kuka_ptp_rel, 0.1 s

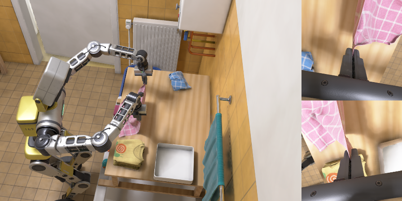R joints 103 11 -89 68 -84 89 -22, 537 -10 1017, 15 8 -99, 97 -18 14, 2. L joints 116 34 -120 59 -59 80 -82, 588 273 1017, 12 -13 -98, -97 18 -15, 2. Torso joints 359. Base. Camera 472 -1044 2484, 8 62 -78, 100 -7 4

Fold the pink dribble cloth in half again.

R: PTP_REL {A1 -0.77, A2 -0.67, A3 -0.34, A4 -2.37, A5 -0.41, A6 -0.61, A7 -1.75}
R: GRIP(0.0)
L: PTP_REL {A1 -1.86, A2 -1.74, A3 0.35, A4 -3.57, A5 0.23, A6 -0.02, A7 -1.52}
L: GRIP(0.3)
